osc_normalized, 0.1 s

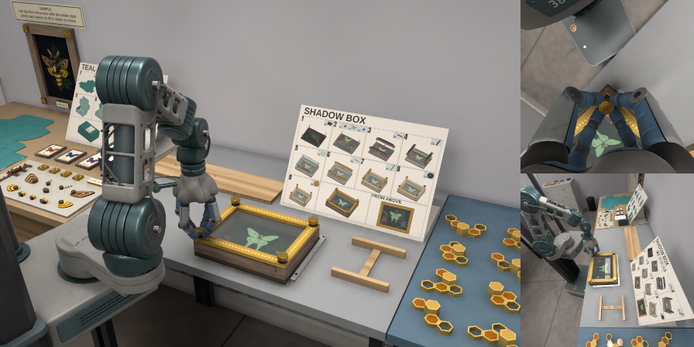R 325 -43 81, -6 -6 -100, 97 25 -7, 18, tips 0 -20 157, 18 0 157, 0 17 156, -18 0 157. Base. Camera -345 -940 846, 62 62 -48, 69 -72 -4

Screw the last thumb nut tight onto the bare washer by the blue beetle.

[0.000, -0.003, -0.007, 0.008, -0.016, -0.001, 0.97, 0.000, 0.000, 0.000, 0.000, 0.000, 0.000, 0.000, 0.000, 0.000, 0.000, 0.000, 0.000, 0.000, 0.000, 0.000]
